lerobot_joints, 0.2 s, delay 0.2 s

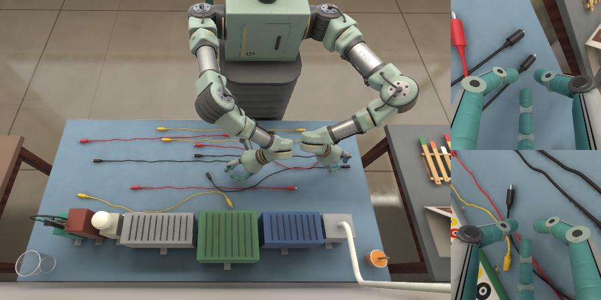R joints 96 -4 -129 83 132 -116 28, 484 -111 52, 5 -68 -73, -5 73 -68, 23, tips 0 -20 146, 17 10 146, -17 10 146. L joints 96 29 -129 108 116 -119 32, 447 323 52, 0 68 -73, 0 73 68, 23, tips 0 20 147, 17 -10 147, -17 -10 147. Torso joints 372. Base. Camera 855 -143 1007, -44 1 -90, 0 100 1
{"right_j1.pos": 95.6, "right_j2.pos": -3.8, "right_j3.pos": -128.6, "right_j4.pos": 83.4, "right_j5.pos": 131.6, "right_j6.pos": -115.7, "right_j7.pos": 28.3, "right_grip.pos": 16, "right_thumb_x.pos": 0.0, "right_thumb_y.pos": -19.9, "right_thumb_z.pos": 146.4, "right_index_x.pos": 16.9, "right_index_y.pos": 9.6, "right_index_z.pos": 146.4, "right_middle_x.pos": -16.9, "right_middle_y.pos": 9.6, "right_middle_z.pos": 146.4, "left_j1.pos": 96.2, "left_j2.pos": 29.5, "left_j3.pos": -128.8, "left_j4.pos": 108.5, "left_j5.pos": 115.9, "left_j6.pos": -119.2, "left_j7.pos": 31.5, "left_grip.pos": 16, "left_thumb_x.pos": 0.0, "left_thumb_y.pos": 20.2, "left_thumb_z.pos": 146.6, "left_index_x.pos": 16.8, "left_index_y.pos": -9.7, "left_index_z.pos": 146.7, "left_middle_x.pos": -16.8, "left_middle_y.pos": -9.7, "left_middle_z.pos": 146.7, "t1.pos": 371.8, "forward.pos": 0.0, "left.pos": 0.0, "turn_left.pos": 0.0}

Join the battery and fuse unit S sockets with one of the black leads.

{"right_j1.pos": 95.3, "right_j2.pos": -3.9, "right_j3.pos": -128.6, "right_j4.pos": 83.2, "right_j5.pos": 131.4, "right_j6.pos": -115.7, "right_j7.pos": 28.3, "right_grip.pos": 16, "right_thumb_x.pos": 0.0, "right_thumb_y.pos": -19.8, "right_thumb_z.pos": 146.4, "right_index_x.pos": 17.0, "right_index_y.pos": 9.4, "right_index_z.pos": 147.2, "right_middle_x.pos": -17.0, "right_middle_y.pos": 9.4, "right_middle_z.pos": 147.2, "left_j1.pos": 94.6, "left_j2.pos": 29.7, "left_j3.pos": -130.4, "left_j4.pos": 106.0, "left_j5.pos": 115.5, "left_j6.pos": -121.0, "left_j7.pos": 32.7, "left_grip.pos": 16, "left_thumb_x.pos": 0.0, "left_thumb_y.pos": 19.5, "left_thumb_z.pos": 146.1, "left_index_x.pos": 16.8, "left_index_y.pos": -10.2, "left_index_z.pos": 146.2, "left_middle_x.pos": -17.0, "left_middle_y.pos": -10.3, "left_middle_z.pos": 146.5, "t1.pos": 373.5, "forward.pos": 0.1, "left.pos": 0.0, "turn_left.pos": 0.0}
